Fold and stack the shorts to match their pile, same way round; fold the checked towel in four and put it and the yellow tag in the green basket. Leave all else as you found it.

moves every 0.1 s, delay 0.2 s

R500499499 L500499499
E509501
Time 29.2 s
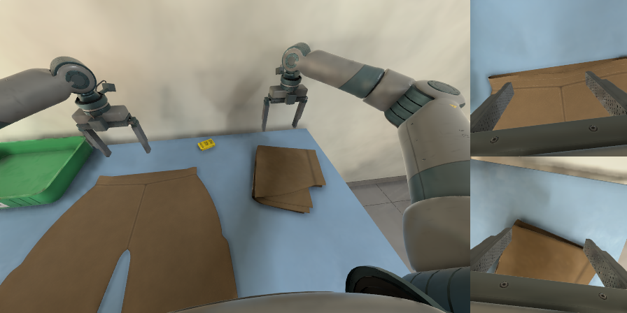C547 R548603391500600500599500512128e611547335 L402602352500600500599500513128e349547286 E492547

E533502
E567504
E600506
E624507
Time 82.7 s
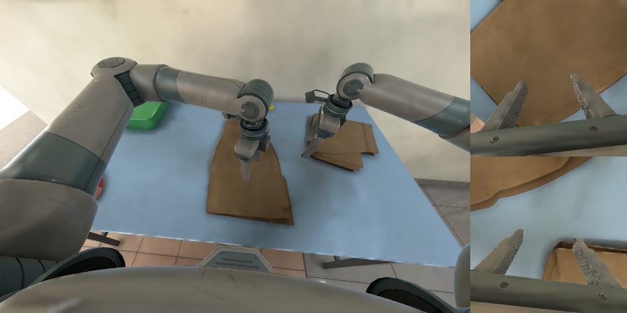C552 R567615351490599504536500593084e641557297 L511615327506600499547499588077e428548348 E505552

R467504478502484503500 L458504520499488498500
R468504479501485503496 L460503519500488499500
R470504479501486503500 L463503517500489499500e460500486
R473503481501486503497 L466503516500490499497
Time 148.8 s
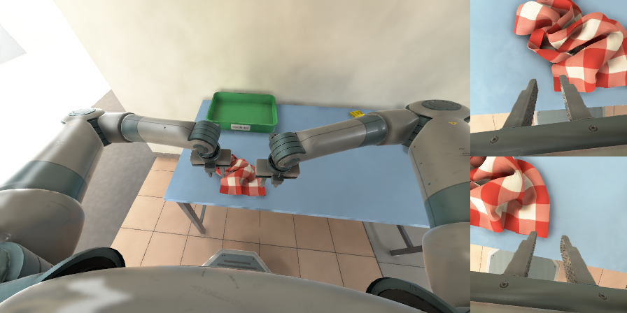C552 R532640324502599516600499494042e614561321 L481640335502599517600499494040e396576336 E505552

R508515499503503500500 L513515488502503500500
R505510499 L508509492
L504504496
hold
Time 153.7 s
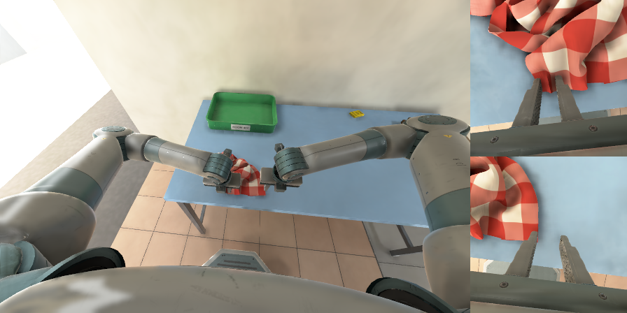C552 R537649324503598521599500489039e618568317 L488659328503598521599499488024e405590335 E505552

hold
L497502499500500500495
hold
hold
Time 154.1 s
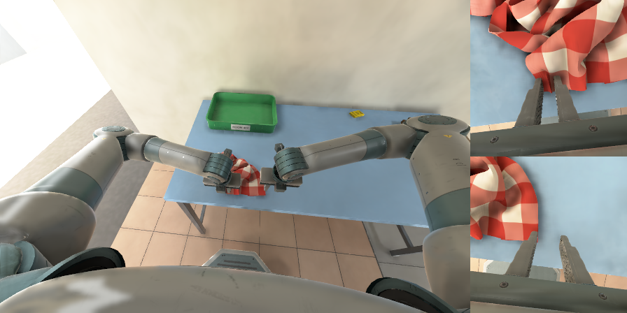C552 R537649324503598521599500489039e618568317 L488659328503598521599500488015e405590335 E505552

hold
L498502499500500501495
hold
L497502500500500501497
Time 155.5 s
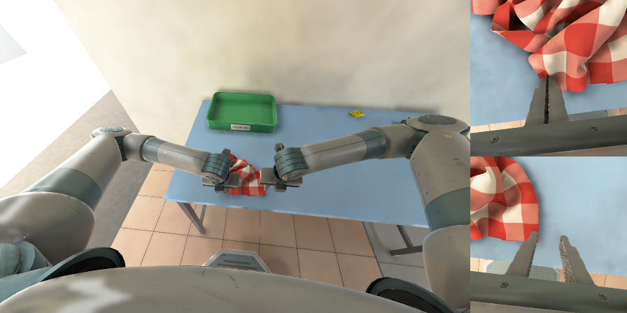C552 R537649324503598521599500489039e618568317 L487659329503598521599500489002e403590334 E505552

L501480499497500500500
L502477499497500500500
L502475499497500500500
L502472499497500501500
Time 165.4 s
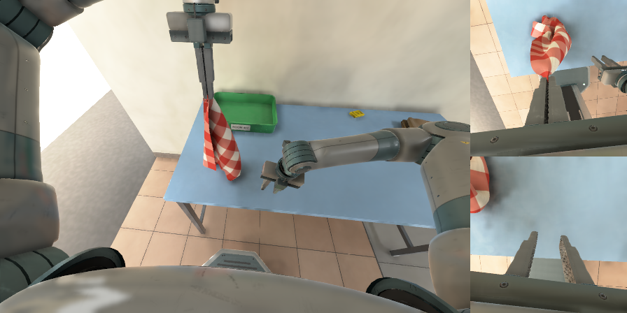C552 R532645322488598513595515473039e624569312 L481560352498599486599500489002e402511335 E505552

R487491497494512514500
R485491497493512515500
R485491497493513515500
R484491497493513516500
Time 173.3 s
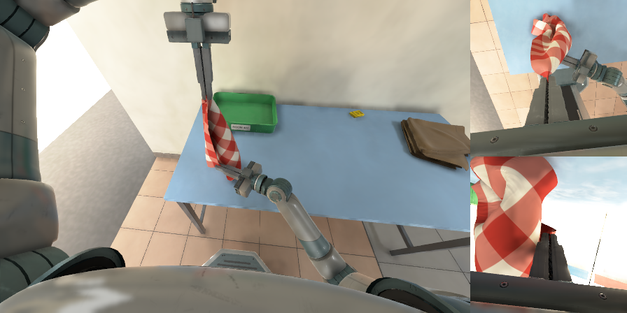C552 R481633344417522552448505415002e582652245 L480560350499599486600500492002e402511335 E505552

R529491504499494489500 L500497493500497500500
R530490504499494488500 L499497492500497500500
R531488504498494488500 L499497492500497500500
R531487504498494488500 L499497492500496500500
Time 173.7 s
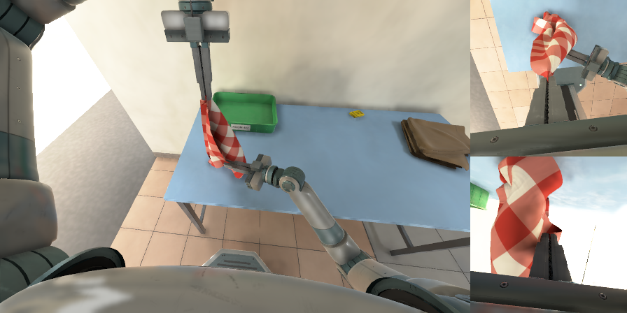C552 R490631345417532546454509412002e594647254 L480559348499599486600500495002e401510334 E505552

R532485505498493487500 L499497492500496500500
R533483505498493486500 L499497492500496500500
R533481505498492486500 L499497491500496500500
R533479504498492486500 L499497491500496500500
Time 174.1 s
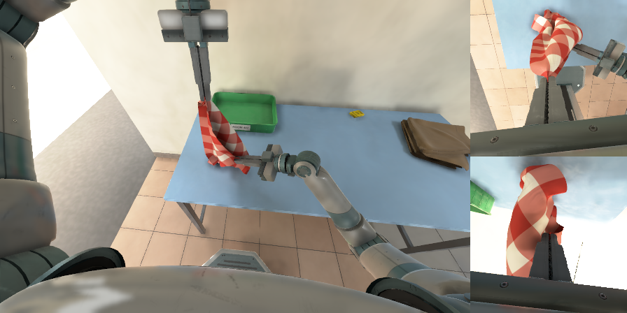C552 R500627347420544540461513409002e605639265 L479558346500599486600500499002e399509333 E505552

R532478504498492486500 L499496491500496500500
R532475505498493486500 L499496491500496500500
R531474504498493485500 L499496491500495500500
R530472504498492485500 L499497491500495500500
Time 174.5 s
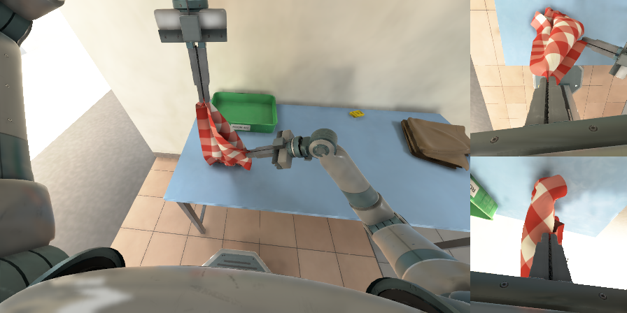C552 R512620349426559531473516405002e615627278 L479557344501599486600500504002e398508332 E505552

R530471504498492485500 L499497491500495500500
R528469504498492485500 L499497491500496500500
R527468504498492485500 L499496490500496500500
R526467503498492485500 L499496490500496500500
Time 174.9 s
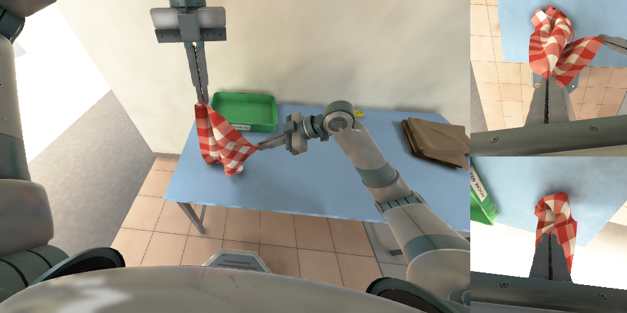C552 R522612350434571524483518403002e621612290 L479557341501599486600500509002e397507331 E505552

R525466503498493485500 L499496491500495500500
R523465502498493485500e503450529 L499497491500496500500
R521464502498493485500e506441527 L499497491500496500500
R520463502498492485500e510433523 L499497491500496500500
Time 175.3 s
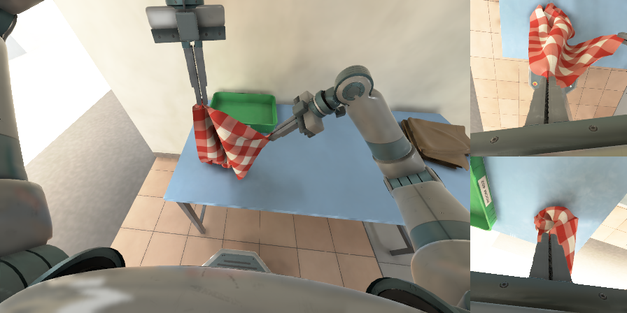C552 R531601352445582517495517402002e623597301 L478556338502599487599500514002e396506330 E505552

R519463501498492486500e511429518 L499496491500495500500
R517463500498493487500e507429515 L498496491499496500500
R515463500499494487500e505431511 L498497491499496500500
R513464500499494487500e501434509 L498497492500496500500
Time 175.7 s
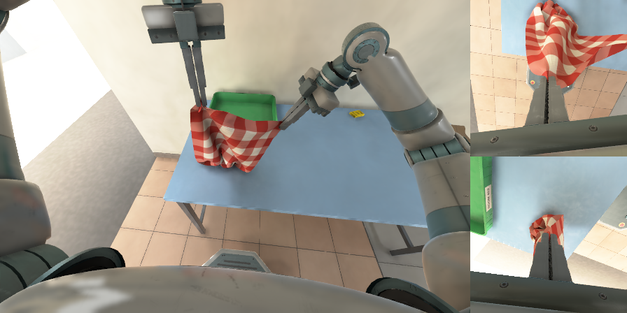C552 R539587353461592509508514401002e625575309 L478555335502599487598500520002e395505329 E505552

R511464500499494488500e497435507 L499497492500496500500e499499499
R510465499498494488500e494440506 L499497493500496500500e498496497
R509465499498494489500e490444505 L500497493500497499500
R507467498499494489500e488449504 L499497493500497500500
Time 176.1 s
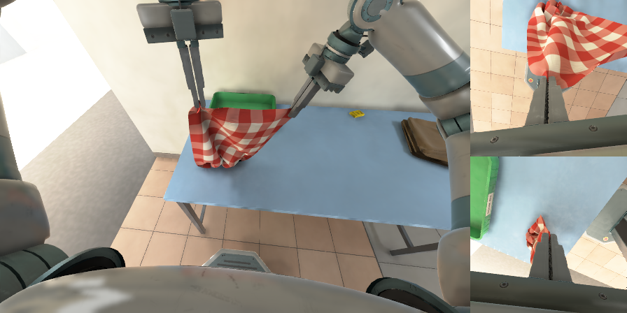C552 R543577353473596506516511402002e627551312 L478554333503599486597500524002e394504328 E505552

R506469498499494490500e488453502 L499497493500497500500
R505471498499495490500e487455501 L499497493500497500500
R504473498499496491500e487457499 L500498494500497500500
R502475498499496492500e487460498 L500498494
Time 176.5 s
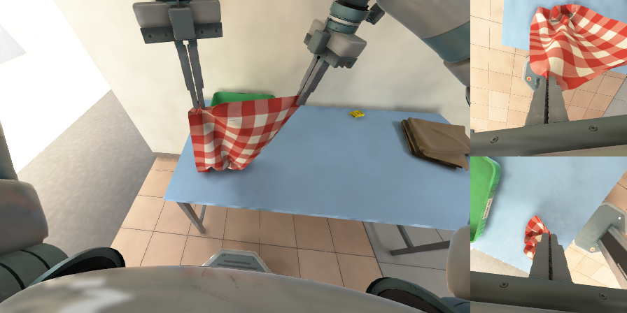C552 R546566353485599503524506403002e624533313 L478553331503599486596500527002e393502327 E505552

R502477497499496493500e487463497 L499498495500498500500
R501479498500497494500e488468497 L499498495
R501482498500497495500e488474498 L499498496500498500500
R500488498500498496500
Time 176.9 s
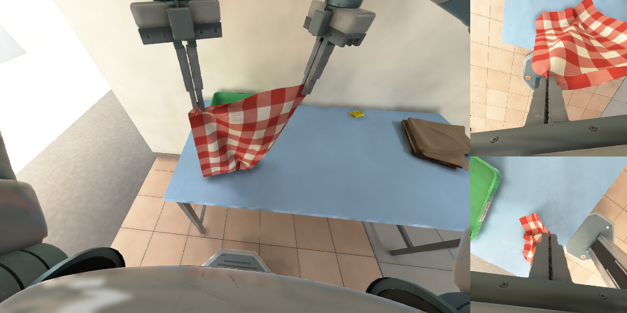C552 R547556353496600500530501405002e620518312 L478553329504599486595500530002e393501326 E505552

hold
hold
hold
hold
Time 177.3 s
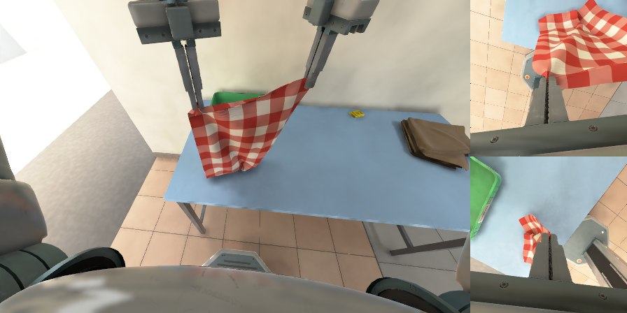C552 R547553352500600500532500405002e617511312 L477553329504599486595500532002e392501326 E505552

hold
hold
hold
hold
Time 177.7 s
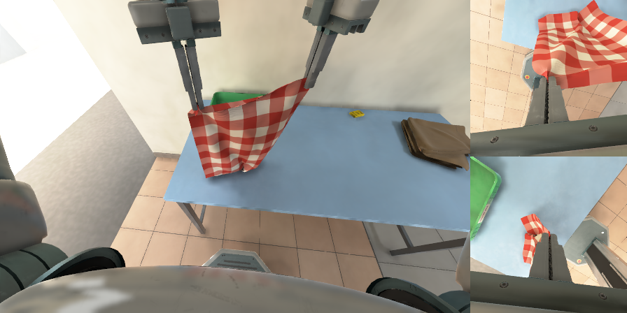C552 R547553352500600500532500405002e617511312 L477553329504599486595501532002e392501326 E505552

hold
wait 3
R500497498 L500497499
R500492499e499494501 L500492499e500495501
R500484499e499487501 L500485499e500487501
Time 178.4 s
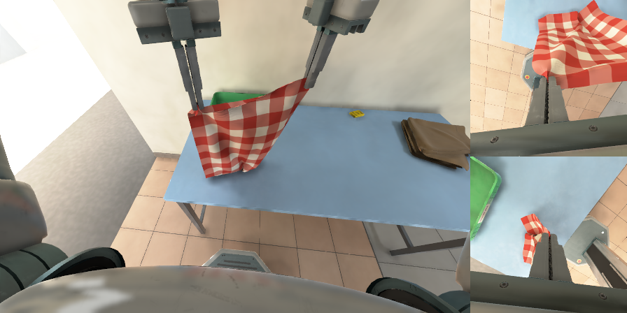C552 R547553352500600500532500405002e617511312 L477553329504599486595500532002e392501326 E505552

R500476499e499479501 L500477498501500500500e500479501
R500470498e498474501 L500470498e501474500
R500469498e498473501 L500468498e501474500
R500470498e498475501 L500470498e501475501
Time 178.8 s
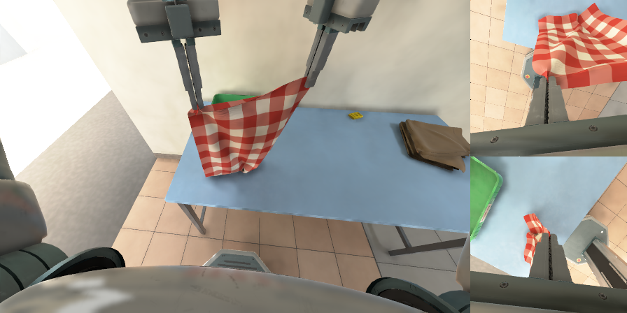C552 R547552352500600500532500405002e617512311 L477552329504599487595500532002e392502325 E505552

R500473499e499476502 L500473499e501476502
R500473499e499475502 L500473499e501475502
R500473499e499474501 L500473499e501475502
R500474498e499475501 L500474498e500475501
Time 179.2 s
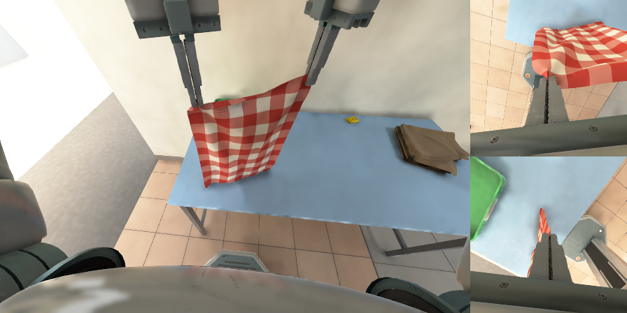C552 R547551352500600500532500405002e616510311 L477551329504599487595500531002e392500325 E505552

R500474498e499476501 L500474498e500476501
R500473498e499477502 L500474498e501476501
R500473499e499476502 L500474499e501476501
R500476499e499477502 L500476499e500477502
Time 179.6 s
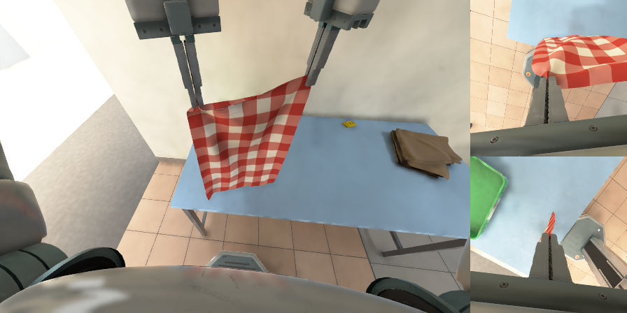C552 R547551352500600500532500405002e617511311 L477551329504599487595500531002e392501325 E505552

R500482499e501480502 L500481499e500480503
R500489498 Le500488503
hold
hold
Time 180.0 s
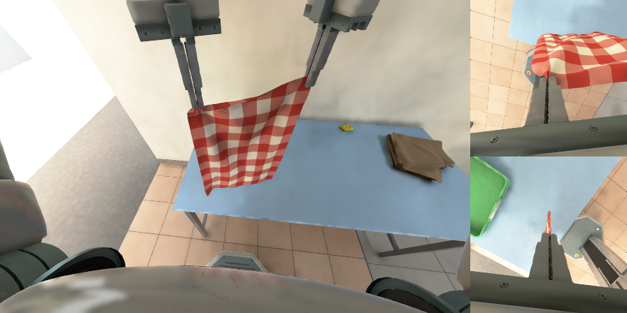C552 R547552352501600500532500405002e617512311 L477552329504599487595500531002e392501325 E505552

L500498499
hold
hold
hold
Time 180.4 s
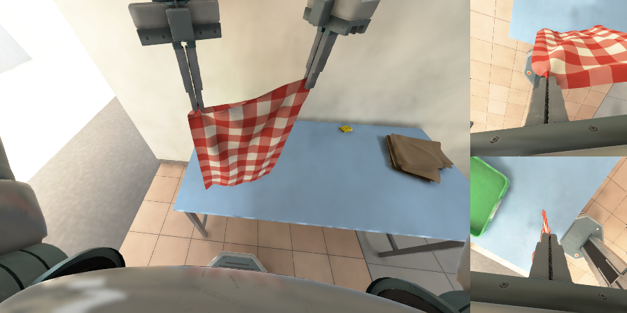C552 R548553352500600500532500405002e617511311 L477553329504599487595500531002e392501326 E505552

hold
hold
hold
hold
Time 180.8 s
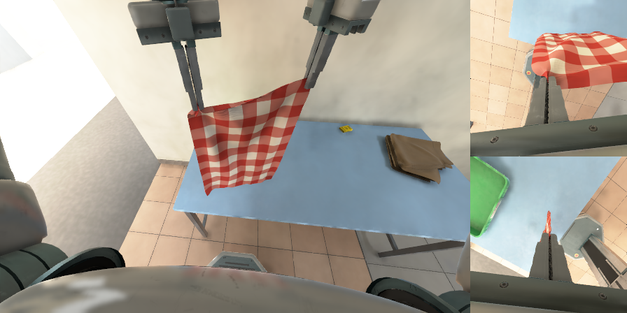C552 R547553352500600500532500405002e617511311 L477553329504599487595500531002e392501326 E505552

hold
hold
hold
hold
